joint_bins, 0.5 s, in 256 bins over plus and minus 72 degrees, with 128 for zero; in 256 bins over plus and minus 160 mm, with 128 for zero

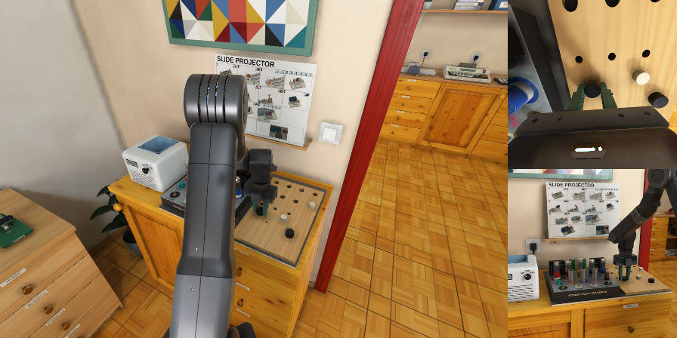R joints 27 47 83 0 49 22, 496 -300 42, 0 0 -100, -76 -65 0, 29. Torso joints 480. Base. Camera -86 -35 689, 75 -31 -58, -38 -92 0

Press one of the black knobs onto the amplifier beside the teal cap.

120 116 122 128 146 136 2 128 128 128 128
